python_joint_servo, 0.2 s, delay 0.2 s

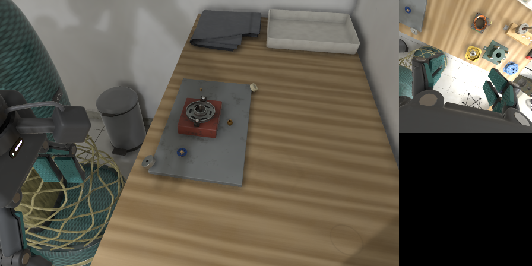R joints 162 -15 -56 109 24 -74 -60, 495 -520 315, 0 0 -100, -1 -100 0, 93. Torso joints 468. Camera 678 -658 601, -4 68 -74, 100 3 -3
arm.servo_j([2.821, -0.261, -0.972, 1.894, 0.423, -1.300, -1.048])
arm.gripper.move(0.093)
torso.move(0.468)

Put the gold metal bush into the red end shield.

arm.servo_j([2.920, -0.271, -0.716, 1.933, 0.370, -1.233, -0.782])
arm.gripper.move(0.081)
